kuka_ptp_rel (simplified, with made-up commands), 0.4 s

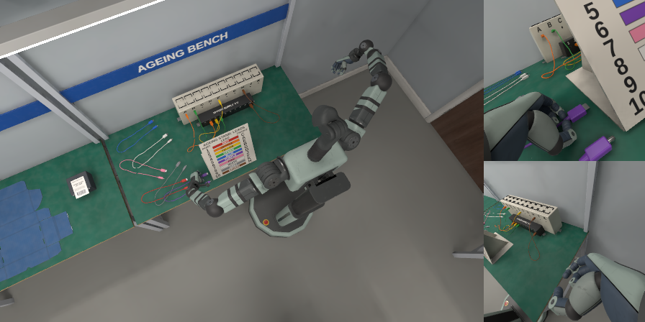R joints 140 49 -13 64 -33 -80 5, 446 -431 1147, -53 60 -60, 82 18 -54, 10, tips 14 23 91, 14 55 91, 6 37 62, -8 34 56. L joints 152 104 -18 74 8 -30 -89, 328 491 796, 1 -44 -90, -100 -2 -1, 0, tips 15 -32 88, 16 -48 89, 5 -37 59, -9 -34 53. Torso joints 827. Base. Camera -153 495 2523, 26 -15 -95, -44 -90 2

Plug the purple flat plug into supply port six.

R: PTP_REL {A1 0.04, A2 -0.01, A3 -0.06, A4 0.05, A5 -0.02, A6 0.03, A7 -0.01}
R: GRIP(10.0)
L: GRIP(0.3)
L: SET_thumb({thumb_x -0.2, thumb_y 1.5, thumb_z 1.5})
L: SET_index({index_x -0.3, index_y -1.2, index_z 1.4})
L: SET_middle({middle_x 0.1, middle_y 0.0, middle_z -3.2})
L: SET_ring({ring_x 0.0, ring_y 0.0, ring_z -2.3})
